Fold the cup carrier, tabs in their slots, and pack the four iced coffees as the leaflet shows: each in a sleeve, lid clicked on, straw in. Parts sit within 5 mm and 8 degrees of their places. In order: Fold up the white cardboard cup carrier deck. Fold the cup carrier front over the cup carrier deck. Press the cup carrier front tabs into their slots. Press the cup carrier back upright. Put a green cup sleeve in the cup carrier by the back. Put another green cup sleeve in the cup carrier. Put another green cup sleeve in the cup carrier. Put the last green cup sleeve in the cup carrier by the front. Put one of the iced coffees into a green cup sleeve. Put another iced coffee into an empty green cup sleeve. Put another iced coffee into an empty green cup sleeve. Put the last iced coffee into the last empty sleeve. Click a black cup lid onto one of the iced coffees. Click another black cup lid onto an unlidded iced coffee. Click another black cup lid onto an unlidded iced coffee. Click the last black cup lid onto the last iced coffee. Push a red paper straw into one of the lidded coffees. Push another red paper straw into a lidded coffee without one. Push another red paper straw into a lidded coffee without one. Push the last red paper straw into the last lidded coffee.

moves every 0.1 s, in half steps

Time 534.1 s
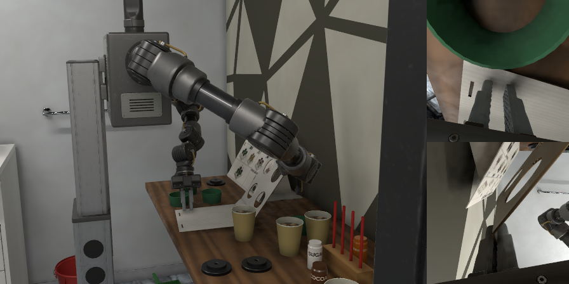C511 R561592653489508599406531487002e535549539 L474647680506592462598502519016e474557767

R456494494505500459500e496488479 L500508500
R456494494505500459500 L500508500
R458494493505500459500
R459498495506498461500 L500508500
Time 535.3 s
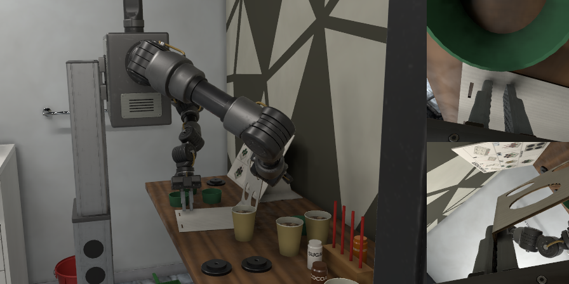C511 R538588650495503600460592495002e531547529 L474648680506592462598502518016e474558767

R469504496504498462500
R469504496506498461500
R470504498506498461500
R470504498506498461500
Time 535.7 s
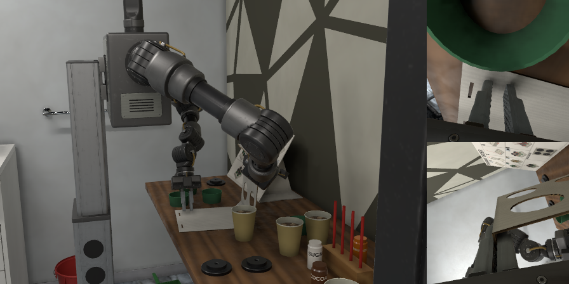C511 R532588649495501600486599498002e529548528 L474648680506592462598502518016e474558767

R469504496506498461500
R469504496506498461500
R467506497506498461500e497506502
R465506496506498461500e497506502
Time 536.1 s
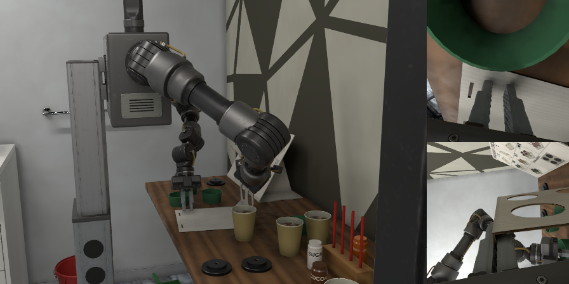C511 R526588648495499600514599502002e528550528 L474648680506592462598502518016e474558767

R459506495506498461500e494510501
R452508495506498461500e490514499
R436510493506498461500e486518497
R420514489504498462500e479526497
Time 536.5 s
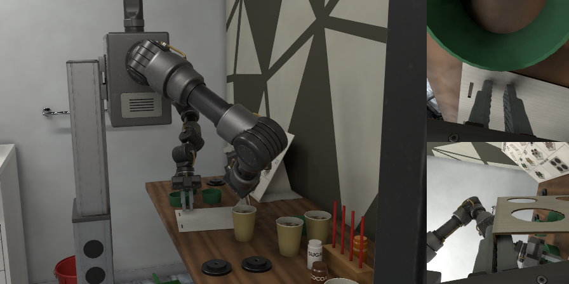C511 R516590647495496600540592505002e525553527 L474648680506592462598502518016e474558766

R407520488505498471500e473532495
R404522487503498482500
R425518490501498497500
R452512495498496508500
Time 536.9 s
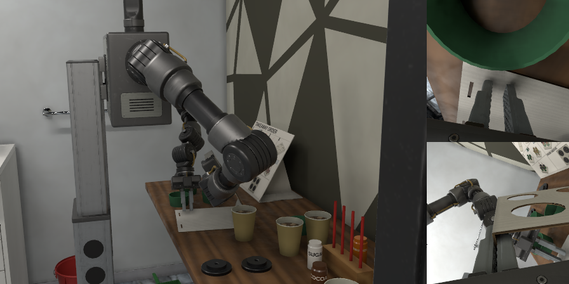C511 R498594644495495600551586506002e519560526 L474648680506592462598502518016e474558766

R477506498499496510500
hold
hold
hold
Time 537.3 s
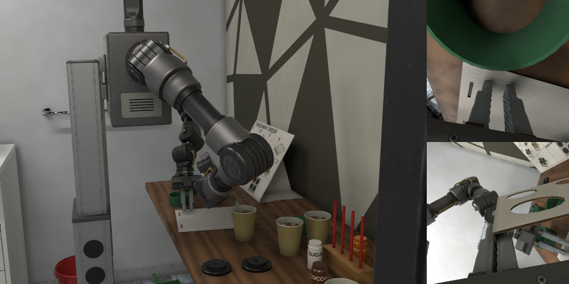C511 R496595644495496600547588506002e517561526 L474648680506592462598502519016e474558766

L503486508501500502500
L504462518502502503500e522464512
L514440541502502511500
L523434563503504517540
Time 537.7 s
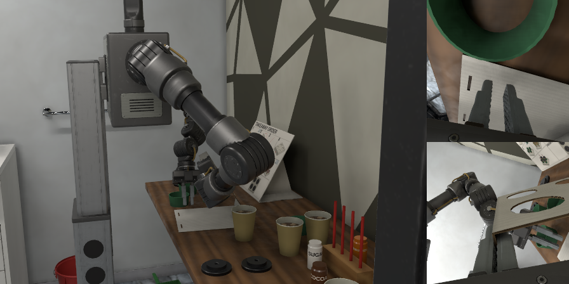C511 R495595644494495600547588507002e518561526 L475641684503593463598504518016e477551769

R500500500 L535430575505506523540
L541430573505508527540
L548430569506506529540
L552428564507506531530e538408500
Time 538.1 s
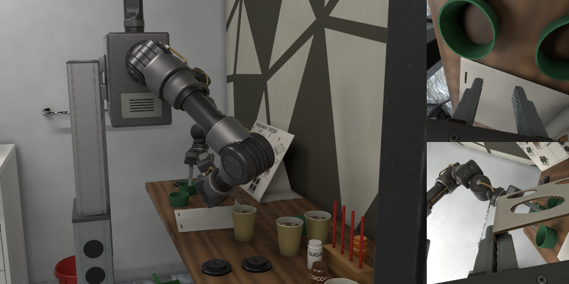C511 R495595644494496600547588507002e518561526 L482629697488593465597518514039e483531775

L546436547505506527500e539422490
L541442531504506526500
L533448519505508527500
L534446512507508531500
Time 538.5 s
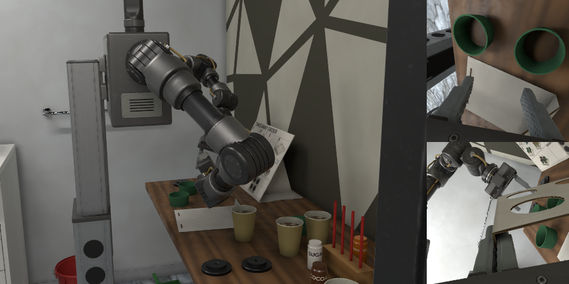C511 R495595644494496600547588507002e518561526 L492615706467590470592537511062e491518772

L536440508508508535500
L537434503507508538500
L535434492507510538500
L530440484506510536500
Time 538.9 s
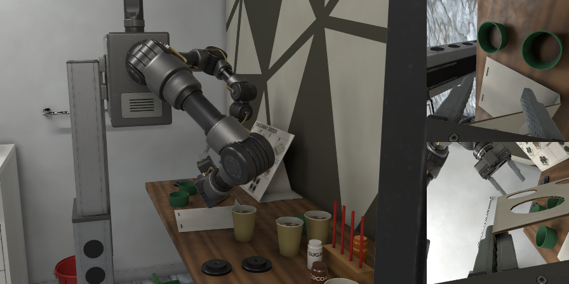C511 R495595644494496600547588507002e518561526 L499602707444580477581559509062e503510760

L521454477506508532500
L514464470505506527500e550484419
L508472448506506525500e550484407
L504478427505506523500e549490398
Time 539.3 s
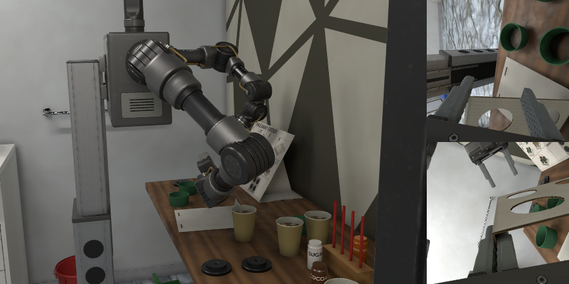C511 R495595644494496600547588507002e518561526 L502594700428568483567573508062e513506742

L495488406504506521500
L490496398504506518500
L487502411503504517500e525520409
L490502435503502512500e516508428
